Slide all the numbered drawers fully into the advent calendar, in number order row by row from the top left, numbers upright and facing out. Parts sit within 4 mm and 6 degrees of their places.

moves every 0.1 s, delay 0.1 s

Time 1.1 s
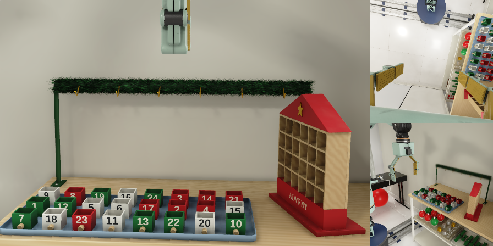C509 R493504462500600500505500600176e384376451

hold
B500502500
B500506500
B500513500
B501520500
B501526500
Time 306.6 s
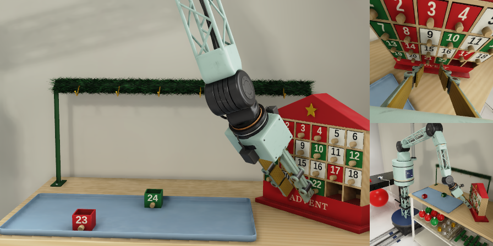C509 R567592593553574541561500421054e472422569

R500500500
hold
R499500499
R495499496
R489498491
R479496485
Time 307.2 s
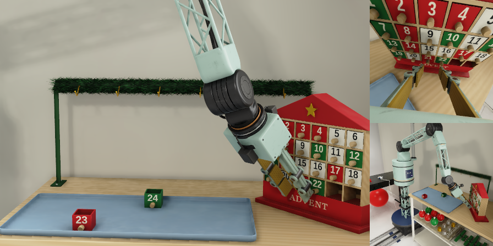C509 R564591592553574541561500421054e471421567

R470496481500499500500
R460496480500496500500
R454496481501494501500
R450496482501491501500
R448497484501489501500
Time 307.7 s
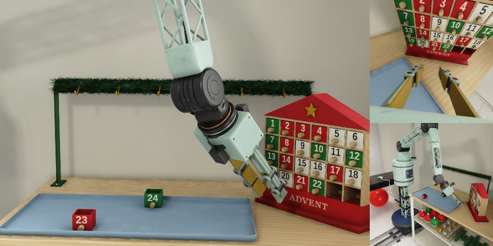C509 R542589582551574544566499425054e465414555

R448498485501487502500
R447498486501486502500
R447498486501486502500
R447498486501486502500
R448497486501485502500
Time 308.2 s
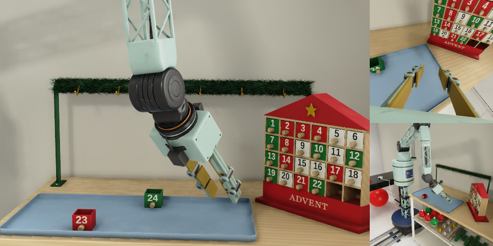C509 R514587574541574554581498441054e457409539

R447497486501485502500
R447497486501486502500
R447498486501486502500
R448498486500485503500
R447498486500485503500
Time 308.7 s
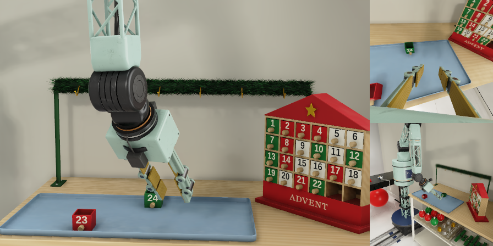C509 R485585567527574562593498462054e448406524

R447498486500485502500
R447498485501486502500
R447498486500486503500
R447499487500487503500
R451501488500490502500
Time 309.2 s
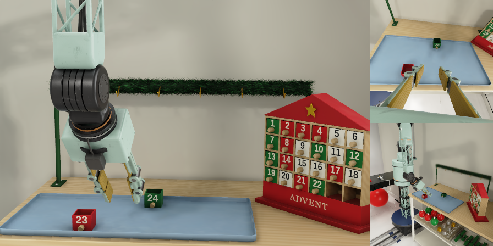C509 R457584560512574566599498484054e438404511

R455504489500492502500
R463507493
R472509497500496503500
R484511499
R493510501
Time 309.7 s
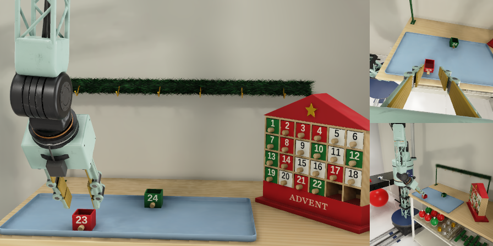C509 R439588557507574567600499491054e432407501

R497506502
R499502501
hold
hold
R501506502
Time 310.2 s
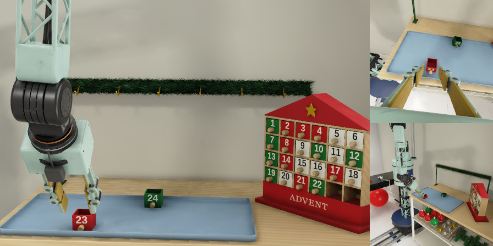C509 R438589557505574567600500492054e433408502

R501512505
R501518507
R500520508
R500518507
R500514505
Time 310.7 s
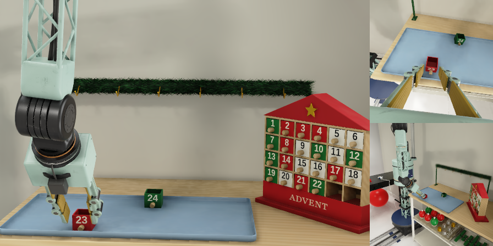C509 R439598561505574567600501492054e438417502

R500509503
R500505502
R500502501
hold
hold
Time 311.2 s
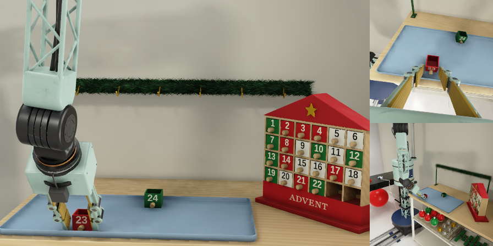C509 R439601562505574567600500492054e439420502

R500500500500500500460
R500500500500500500460
R500500500500500500460
R500500500500500500460
R500500500500500500490
R500500500500500500490
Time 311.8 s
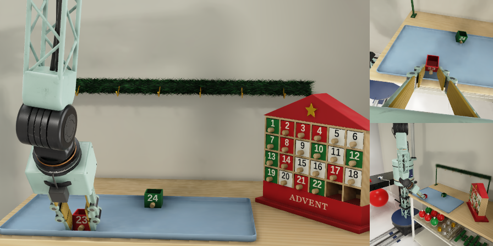C509 R439601562505574567600500492042e439420502

R500500500500500500490
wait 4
R499493499
R499484497
R500473494
R503466493500500500500
R511466493
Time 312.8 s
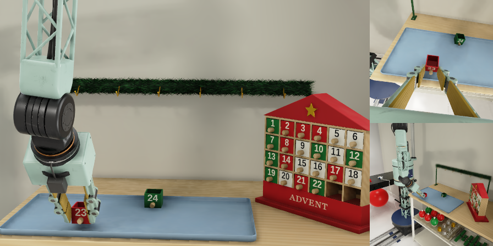C509 R439592560506575566600500491042e435409503

R522471495501501500500
R538481499502503500500
R550490502502506500500
R556497503502509499500
R557501503502512497500
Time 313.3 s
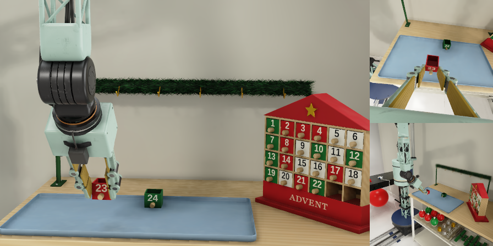C509 R457581559508575566599502486042e438401513

R557503504503514496500
R557504504503514496500
R558504504502514497500
R558504504501515497500
R557504504501515496500
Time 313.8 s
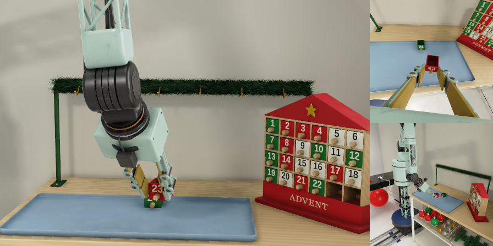C509 R488582560523572565594501465042e446407520

R557504504502515496500
R557504503502515497500
R558504504502515497500
R557503504501515496500
R557504504501515496500
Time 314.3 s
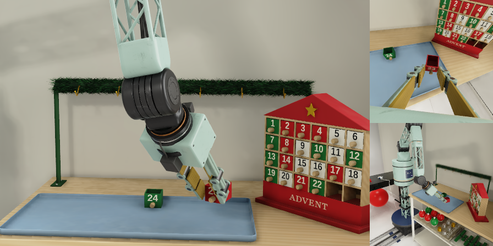C509 R518584562540569560583501444042e454413529

R557504504501514497500
R557504504501514497500
R557504506500514497500
R557504507500513497500
R553504509500510497500
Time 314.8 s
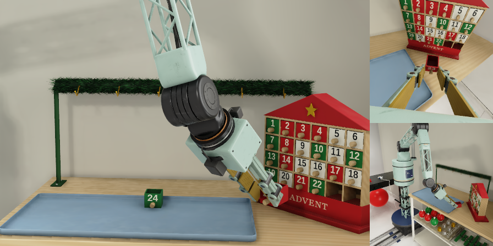C509 R549586564553567551568501427042e463421540

R548504511500507497500
R540504512500505498500
R530503513
R520503511
R512502509499502498500
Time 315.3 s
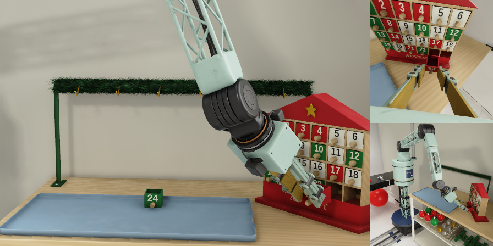C509 R570588569558566548563501422042e468428548

R506502505
hold
hold
hold
R503500503501500500500
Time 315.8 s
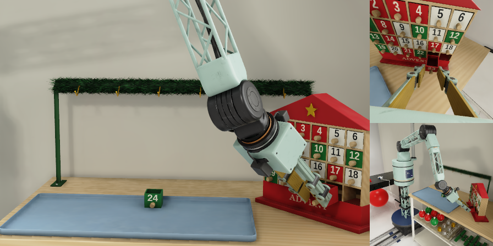C509 R572588571560566546561500421042e469429550

R505500505
R506500505
R506500504
R505500504499500500500
R504500504498500502500
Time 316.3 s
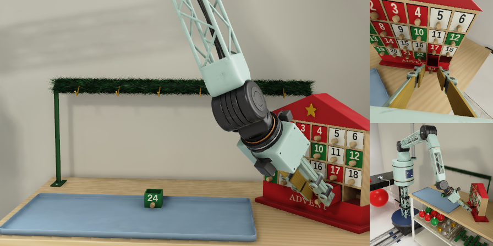C509 R575588573559566547562500421042e470430552

R506498506497500504500
R508497507496500505500
R511497508495501504500
R512497509496501504500
R510498508497500503500
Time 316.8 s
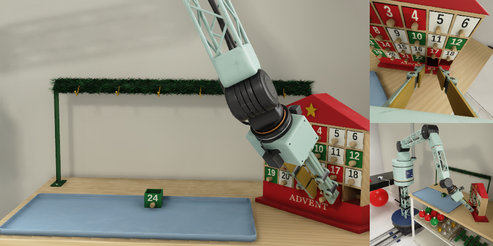C509 R579587576555572543562500421042e471427558

R507499505
R504500503
hold
hold
hold
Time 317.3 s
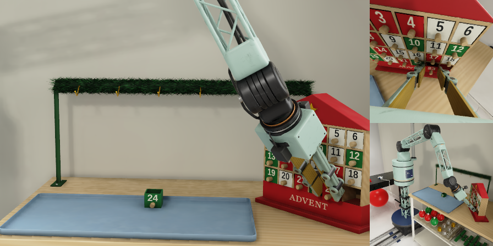C509 R582587578553574542562500421042e472427560

R500500500500500501511
hold
hold
hold
hold
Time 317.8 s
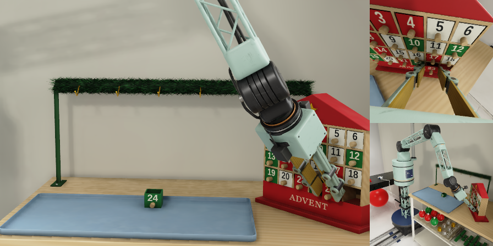C509 R582587578553574542561500421054e472427560

hold
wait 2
R497500497
R493500495
R489500494
R485502495
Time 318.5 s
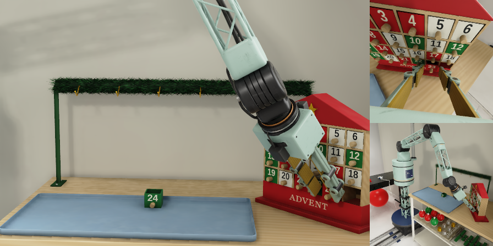C509 R579587577553574541561500421054e471426559

R483506499
R481509505500500500500
R485511510
R490510511
R498506509
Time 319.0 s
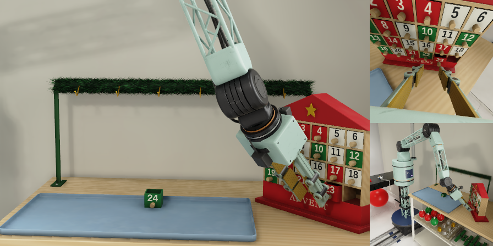C509 R571591580554574541561500421054e471425560

R505501507
R508499506
R507500506
R505500505
R504499504
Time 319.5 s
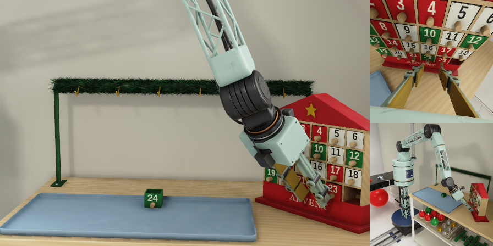C509 R574592583553574541561500421054e472427562

hold
R501500500
hold
hold
R495499496
R487498491
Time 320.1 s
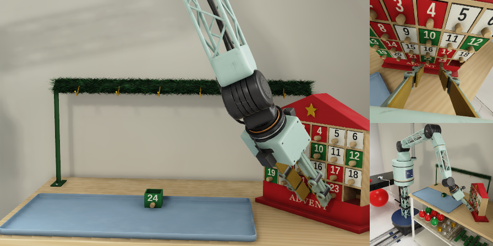C509 R574591583553574541561500421054e472426562

R476496487500499500500
R466495488500498500500
R456495493500494500500
R448495500500490501500
R445496507501486502500
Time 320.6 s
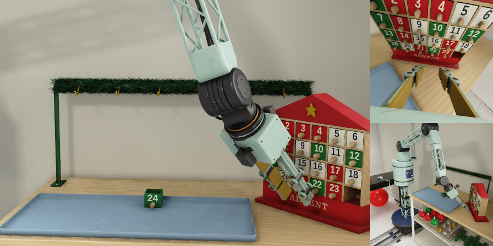C509 R557589578552574543565498424054e467417555

R445496512501483502500
R445497514501481502500
R446496515501480502500
R445496515501480502500
R445497515501481503500
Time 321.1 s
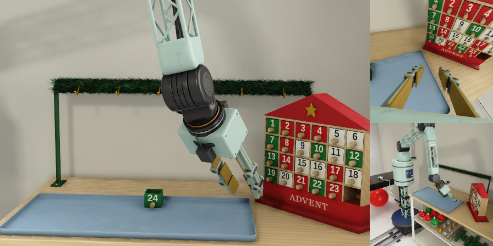C509 R528586585538574555584497446054e462410550

R445497516501481503500
R446496516501480503500
R445497515501480502500
R446499515501481502500
R449500516501484503500
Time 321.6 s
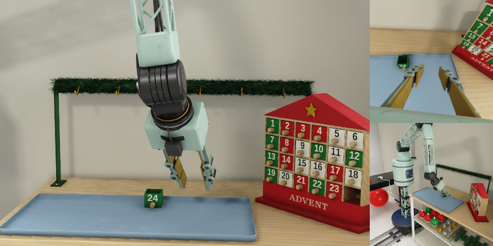C509 R498585594518575564597497476054e460406548

R454502516501487503500
R462506514501491503500
R471509512501495502500
R483510509
R492509506
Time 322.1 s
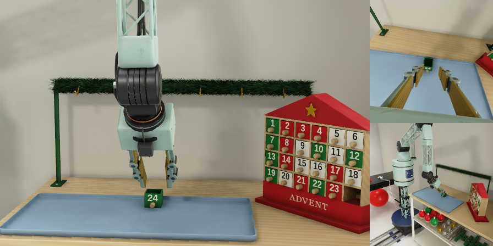C509 R478587601507574566600499490054e461407549

R497506503
R499502501500499501500
hold
hold
R501506503
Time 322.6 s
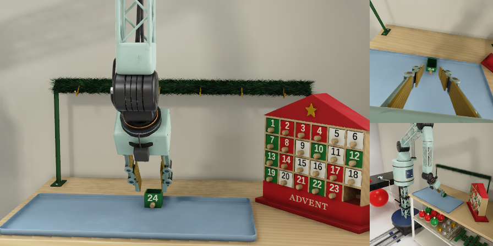C509 R477589602506574567600500492054e462409550

R501512505
R501518507
R500520507
R500518507
R500514506
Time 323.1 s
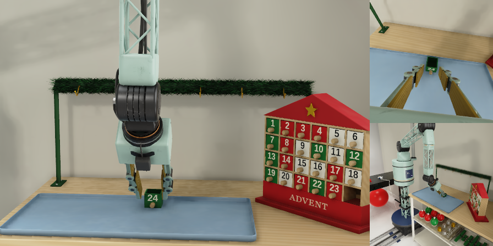C509 R478597605505574567600500492054e466418552

R500509504
R500505502
hold
R500500500
hold
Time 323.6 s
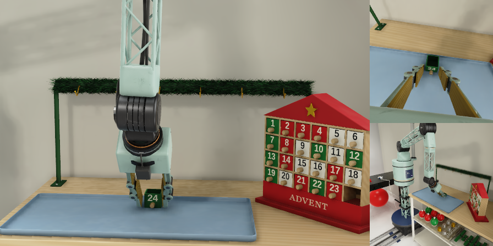C509 R478601607505574567600500492054e467420552

hold
R500500500500500500460
R500500500500500500460
R500500500500500500460
R500500500500500500460
R500500500500500500490
